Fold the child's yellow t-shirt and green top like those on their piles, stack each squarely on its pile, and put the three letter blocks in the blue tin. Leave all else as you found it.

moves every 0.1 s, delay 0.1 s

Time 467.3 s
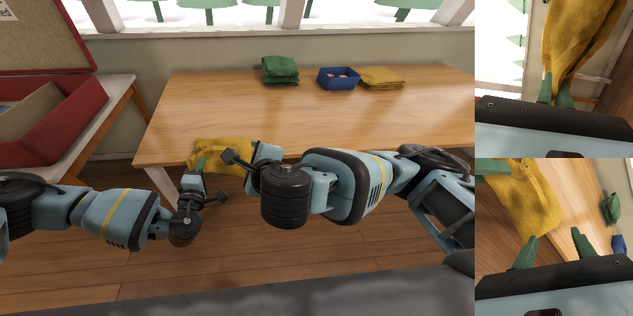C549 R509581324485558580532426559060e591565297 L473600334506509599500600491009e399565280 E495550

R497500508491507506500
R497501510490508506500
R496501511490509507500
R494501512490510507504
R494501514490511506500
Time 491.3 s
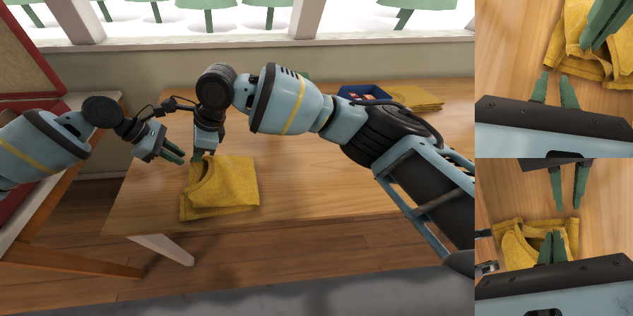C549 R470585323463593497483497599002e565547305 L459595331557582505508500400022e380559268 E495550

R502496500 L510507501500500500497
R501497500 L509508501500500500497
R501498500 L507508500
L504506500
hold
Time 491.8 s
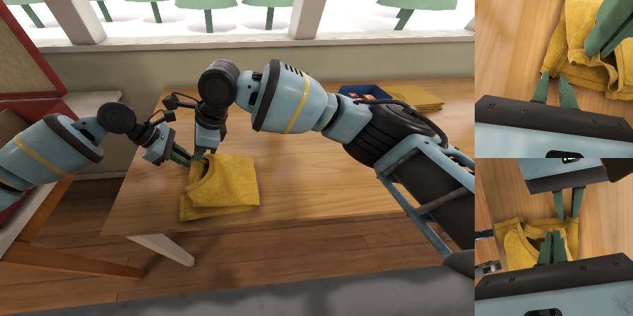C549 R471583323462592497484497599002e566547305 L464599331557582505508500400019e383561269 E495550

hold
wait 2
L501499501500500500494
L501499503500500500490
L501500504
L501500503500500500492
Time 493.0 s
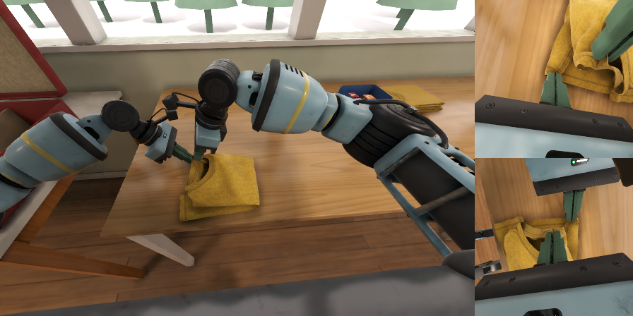C549 R471583323462592497484497599002e566547305 L464599333557582505508500400001e384561271 E495550

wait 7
L500498499
L500496497
L500495495
L500496495
L500497495
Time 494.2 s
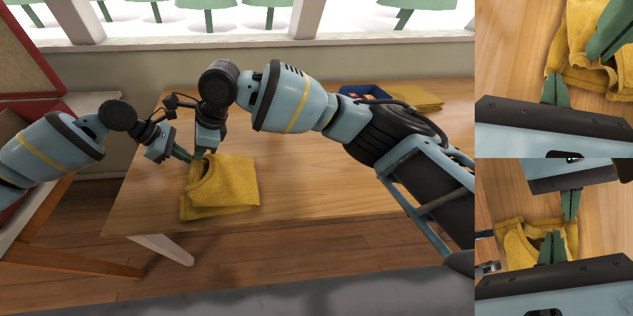C549 R471583323462592497484497599002e566547305 L464597331557582505508500400001e383561270 E495550

L500498494
L500499493
L500499493
L500500492
L500500491
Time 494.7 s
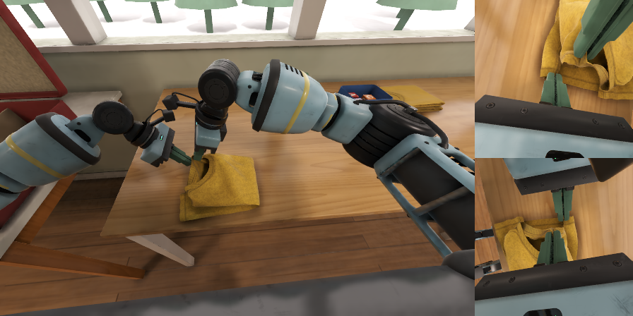C549 R471583323462592497484497599002e566547305 L464596328557582505508500400001e381561268 E495550

L500500490e494496495
L500500491
L500500494
hold
hold
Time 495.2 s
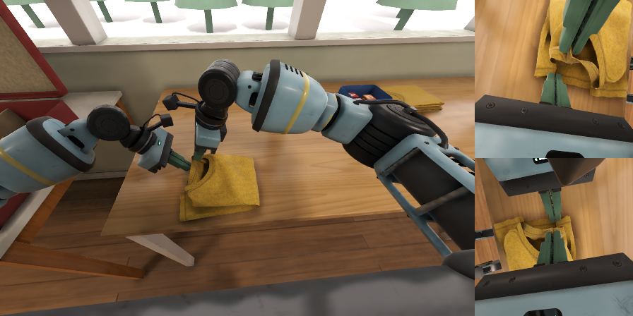C549 R471583323462592497484497599002e566547305 L464596324557582505508500400001e379560266 E495550

hold
L500500497
L501500495
L501500494500499501500
L500500493
L500500493
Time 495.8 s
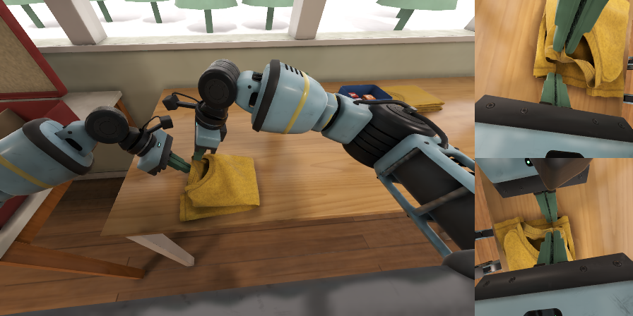C549 R471583323462592497484497599002e566547305 L464596322557582505509500400001e378560265 E495550

L501501494
L501501494
L500502494
L500502493
L501503493
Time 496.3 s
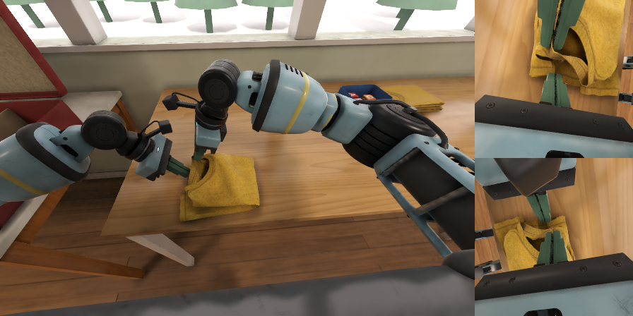C549 R471583323462592497484497599002e566547305 L464597318557582505509500400001e377560263 E495550

hold
hold
hold
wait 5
L500500499499501500510
L500500499499501499513
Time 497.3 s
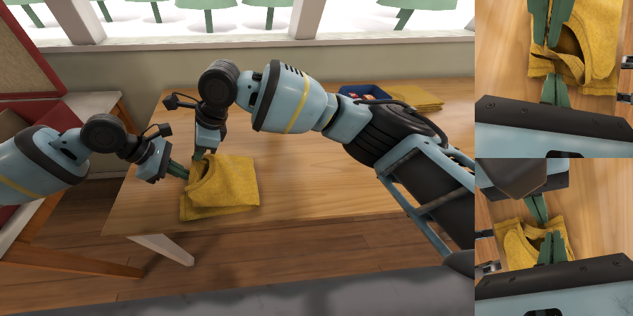C549 R471583323462592497484497599002e566547305 L464598317557582504508500400005e376560263 E495550

R500500500500500499500
L499500499
L495498499
L491496499
L487494499
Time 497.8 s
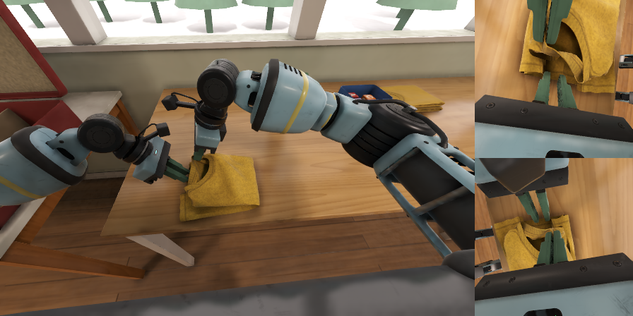C549 R471583323463593497484497599002e566547305 L462597316557582504508499400014e375560261 E495550

R499500500 L483493499
R499502499 L483492498
R498504498 L484492498500500500503
R497506497 L487491498500500501500
R496508496 L489492498
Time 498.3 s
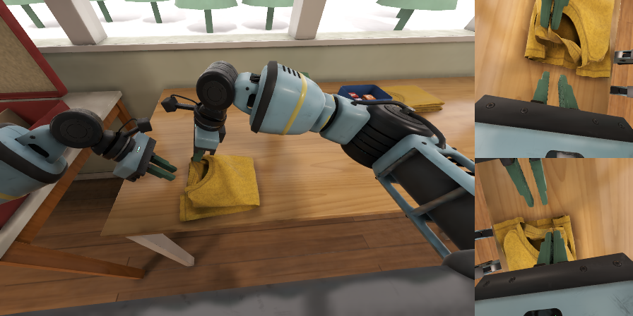C549 R470584322463593497484497599002e565547305 L455593315557582504508499400017e371558257 E495550

R496510496 L491491498500500501500
R496511496 L491491498500500502500
R496510496 L491491497500500503500
R497509497 L491491496500500504500
R497508498 L491490496499500505500
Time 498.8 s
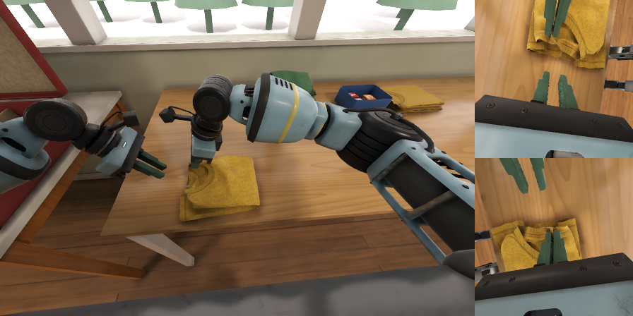C549 R468590320463593497484497599002e564550305 L449588314553585504508500400017e369554255 E495550

R497508498 L491490496499500506500
R497508499 L492489496499500506500e499488502
R497507499 L493489496500500506500
R498507499 L494488496500500506500
R498507499 L495488495499500507503
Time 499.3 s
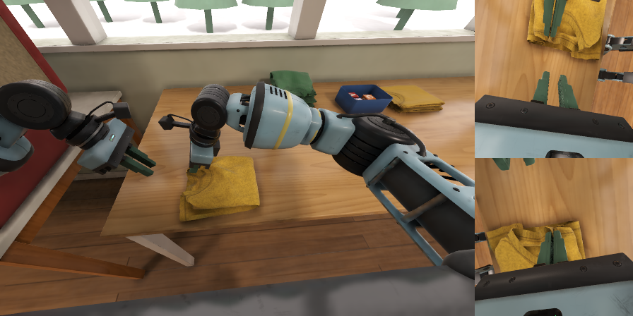C549 R466594319463593497484497599002e562553304 L445581312543590504508500400017e368549255 E495550

R498507500 L496488495499500508500
R498506500 L496489495499501508500
R499504500 L498493497
hold
L500500500
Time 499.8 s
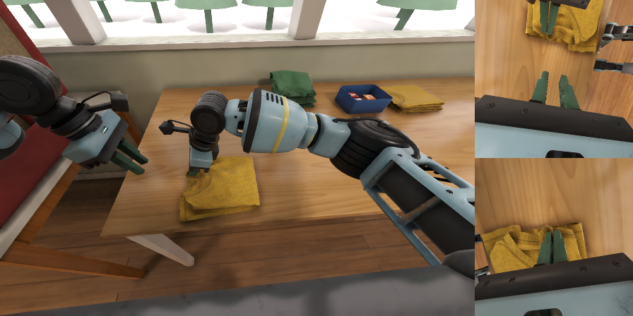C549 R466597319463593497484497599002e562554304 L443577310534594502508500400020e369546258 E495550

hold
R500500500500499500510
R500500500500499500507
R500499500499500500505
hold
R500498500500500500503
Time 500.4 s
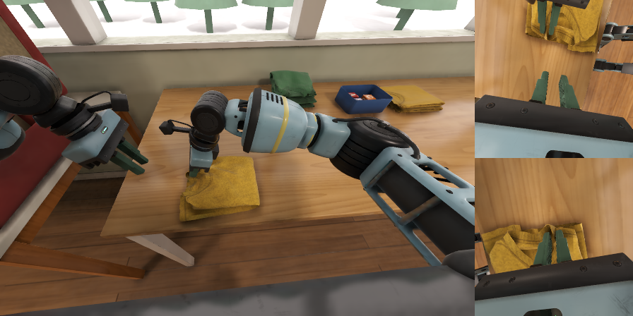C549 R466597319463593496484497599016e562554304 L443577310534594502508500400020e369546258 E495550

R501492499e502492501
R503486499500500500503
R504484498
R504485496
R503491495
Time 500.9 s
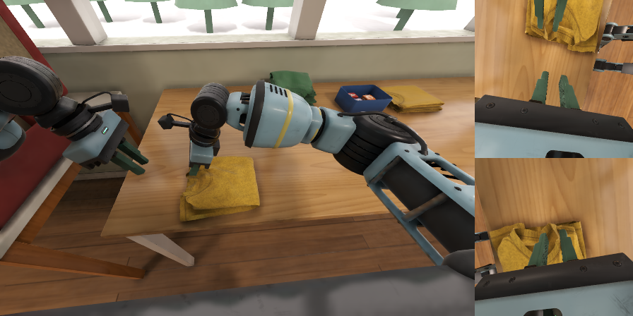C549 R467591318463593496484497599022e563550305 L443577310534594502508500400020e369546258 E495550

R502497493500501499500
R502500489
R502500486500502498503
R501501482499503497500
R500501479499503497500
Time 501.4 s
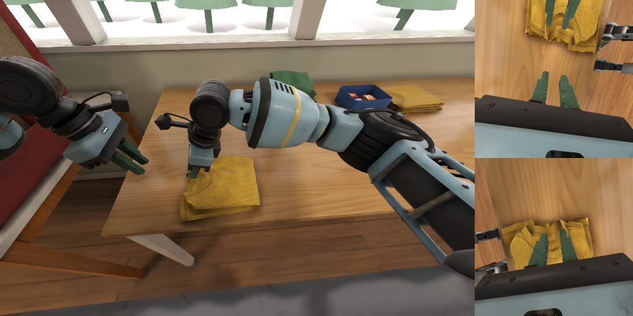C549 R468590313465594497486498599025e564550305 L443577310534594502508500400020e369546258 E495550

R500501477499503497500
R500501477498504497500
R500501485
R500500495
hold
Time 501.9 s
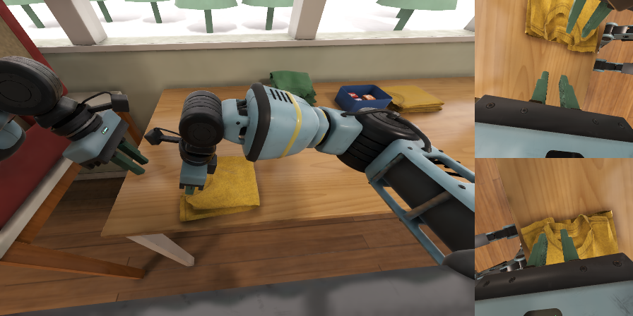C549 R468590303469595497492500600025e562550305 L443577310534594502508500400020e369546258 E495550

hold
R500500500
hold
R499504499e499496501
R498508498501500499500e498500500
R497511497e496505499
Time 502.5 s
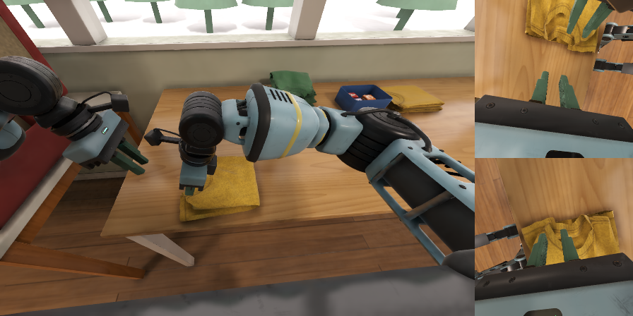C549 R468591302469595497491500600025e562549305 L443577310534594502508500400020e369546258 E495550

R497511496
R498511497
R498509498
R498506499
hold
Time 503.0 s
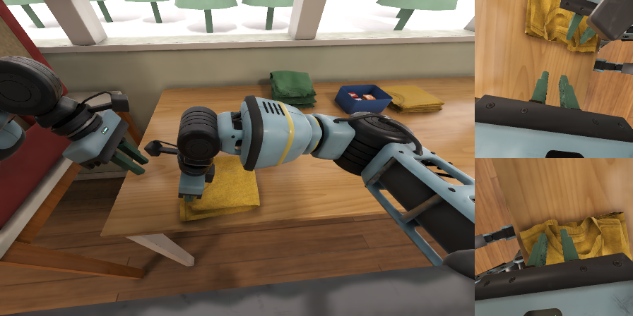C549 R467597301470595498491500600025e561552304 L443577310534594502508500400020e369546258 E495550

hold
hold
R501500499500501500490
R501500497500501500490
R501501497500500500490
R501500497500500500493
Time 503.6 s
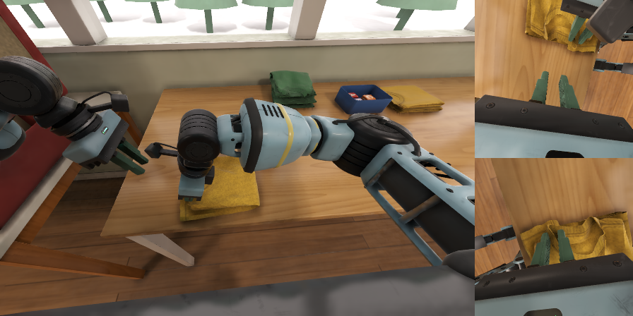C549 R467597300470595498492500600012e561552304 L443577310534594502508500400020e369546258 E495550

R501500497500500500494
R500500497
R500500498500500500495
R500500499
hold
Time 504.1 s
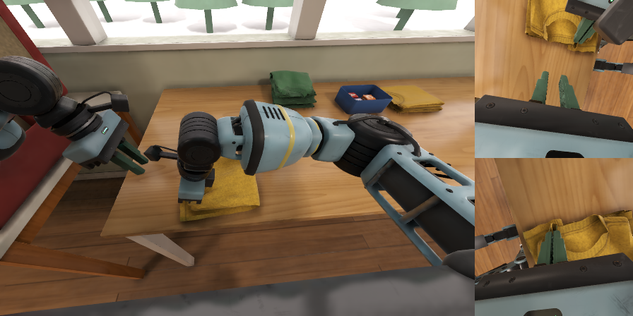C549 R467597299469595498492500600002e561552304 L443577310534594502508500400020e369546258 E495550

hold
R500496499
R500492498
R500492497
R499494496
R499497496
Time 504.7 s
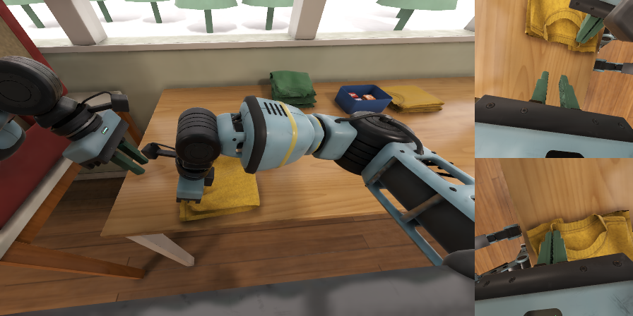C549 R467594298469595498492500600002e561551305 L443577310534594502508500400020e369546258 E495550

R500499495
R500501493
R500501493
R500501493
R499502495
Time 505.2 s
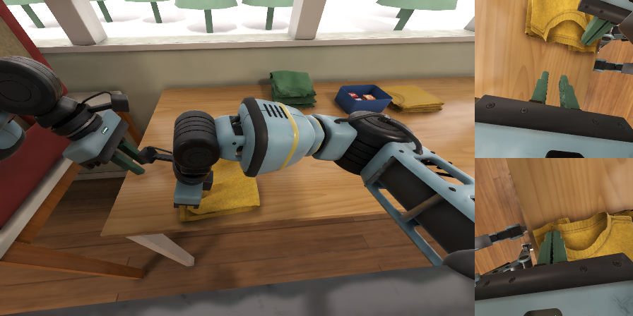C549 R467594294469595498492500600002e560551305 L443577310534594502508500400020e369546258 E495550

R499505497
R499507498
R500505499
hold
R500500500
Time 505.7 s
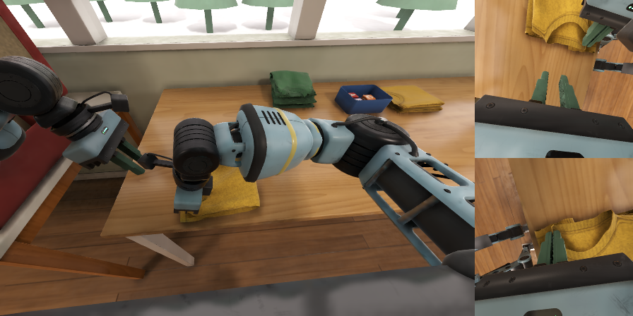C549 R467596293469595498492500600002e560553304 L443577310534594502508500400020e369546258 E495550

hold
R499500500500500501510
R500500500500500501506
R500500500500499500504
hold
R499499501500500500505
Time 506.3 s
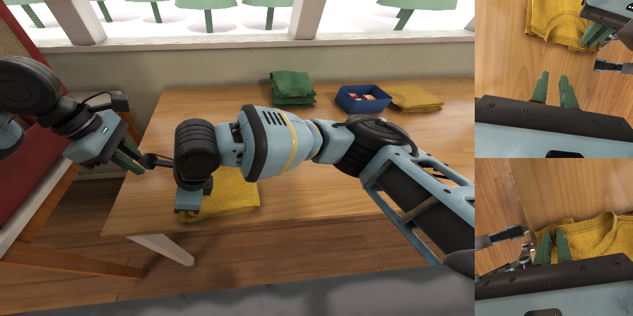C549 R466596293469595497491500600011e560553304 L443577310534594502508500400020e369546258 E495550

hold
R500500501
R500500503
R500500505
R499500507
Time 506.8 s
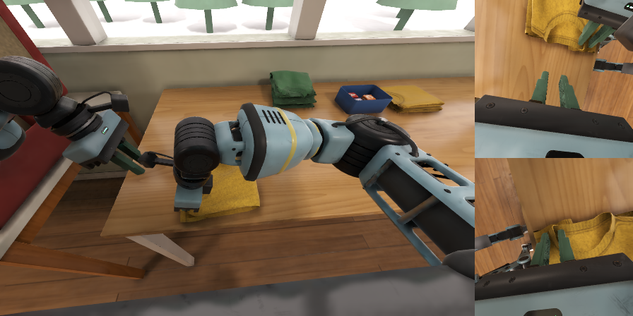C549 R466596295469595498492500600016e560553304 L443577310534594502508500400020e369546258 E495550

R499499509500500500503
R499499508
R500498507
R502494505500500498500
R503489504500501496504e496487502
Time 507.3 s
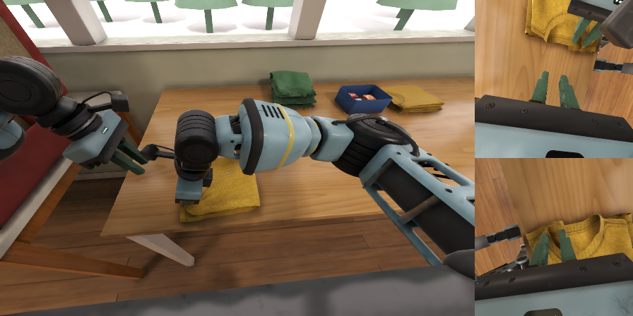C549 R466595298469595497492500600019e560552304 L443577310534594502508500400020e369546258 E495550

R504485503500502495500e495483502
R505484503500502494503
R506485503500502495500
R506487504499502496506
R507488505499503496500
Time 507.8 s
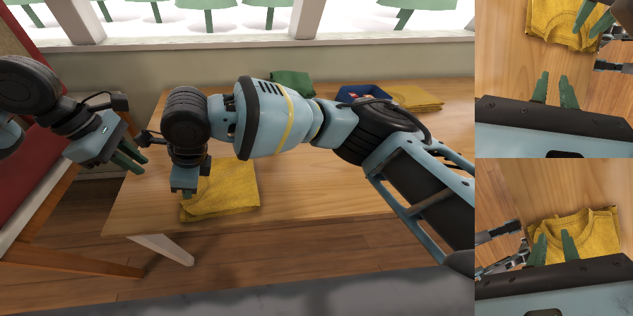C549 R469586300479598498495501600032e558544305 L443577310534594502508500400020e369546258 E495550

R508490504500504496506
R508491504500505496500
R509491504500506497506
R510491505500506497500
R512491505499507497505
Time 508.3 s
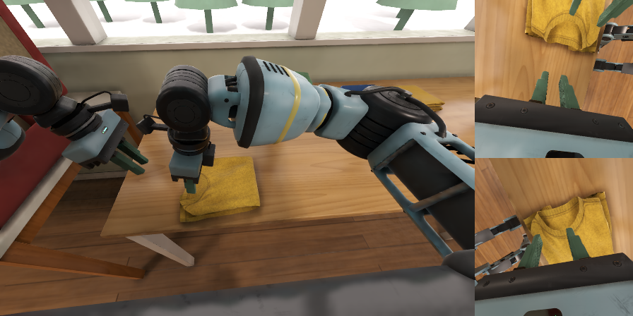C549 R474581303485599499505501600044e559539305 L443577310534594502508500400020e369546258 E495550

R513491505499508497500
R513491505499509497506
R514492505499510497500
R515492505500510497506
R516492505500511497500
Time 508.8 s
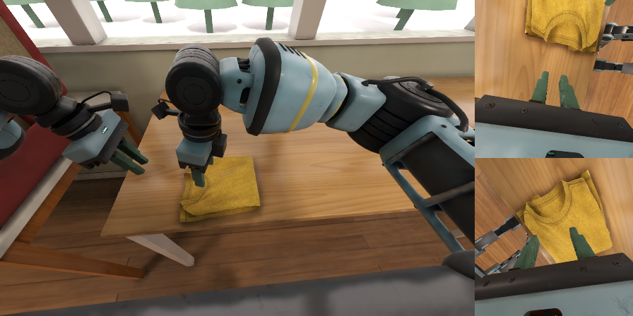C549 R482576306490600500523502597061e563536305 L443577310534594502508500400020e369546258 E495550

R517492505499512497506
R518493506499513498500e514491499
R518494506499513498506e514492499
R519494506499514498500
R521495505499515498505
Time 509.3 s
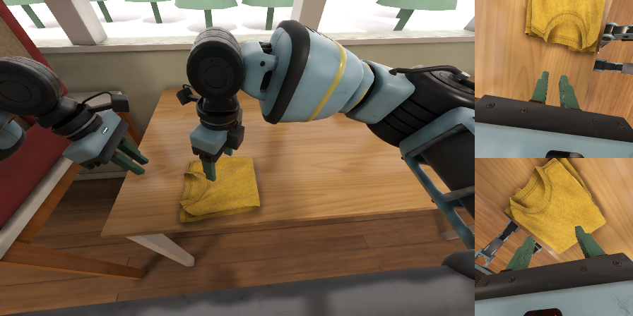C549 R492573309495600500546502589073e571533305 L443577310534594502508499400020e369546258 E495550

R522494506499515498500
R522495506499516498506
R522496506500517498500
R523496506500517498506
R525497507499518498500
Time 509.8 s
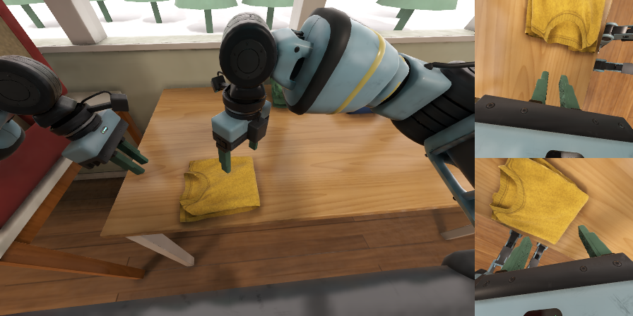C549 R504570312498600501571501570090e581531304 L443577310534594502508500400020e369546258 E495550

R524498507499517499500
R514499504500510499500
hold
R500500500500501500500
R500500500
